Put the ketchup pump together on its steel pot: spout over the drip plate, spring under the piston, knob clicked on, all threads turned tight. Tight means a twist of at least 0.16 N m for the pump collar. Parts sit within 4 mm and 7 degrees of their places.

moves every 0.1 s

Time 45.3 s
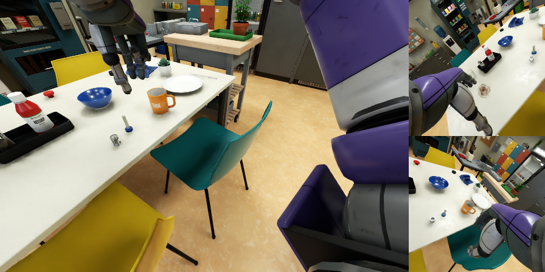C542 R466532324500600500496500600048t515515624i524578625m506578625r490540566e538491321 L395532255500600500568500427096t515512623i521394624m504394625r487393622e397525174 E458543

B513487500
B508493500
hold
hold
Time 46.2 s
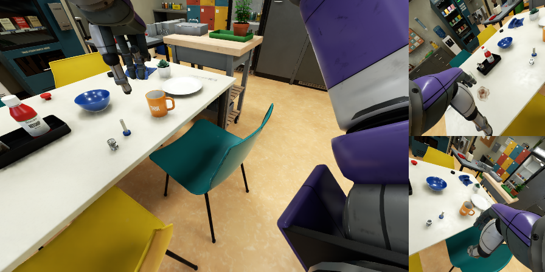C542 R466532324500600500496500600048t515515624i524578625m506578625r490540566e538491323 L395532255500600500568500427096t515512623i521394624m504394625r487393622e397525176 E458543

Li501500500m501500500r500524499
Li502500500m502500500r501557481
Li502500500r502559455
Lr503536450
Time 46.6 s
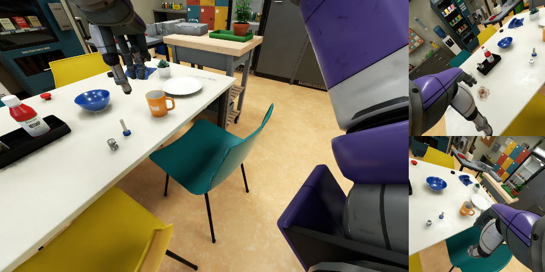C542 R466532324500600500496500600048t515515624i524578625m506578625r490540566e538491323 L395532255500600500568500427096t515512623i522395624m505394625r488439612e397525176 E458543

hold
Lr501500486
hold
L501501502t500496501i501507501m500504500
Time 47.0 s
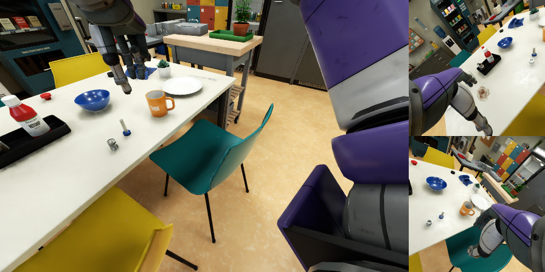C542 R466532324500600500496500600048t515515624i524578625m506578625r490540566e538491323 L395532255500600500568500427096t515512623i523394624m506394625r490460568e397525176 E458543

L503505508500501500500t500491501i500512501m500509500
L505510516500502500500t500489501i500514501m500512500
L509516525500503500500t500487500i500512500m500512500
L512521534500504500500t500488500i500511500m500512500
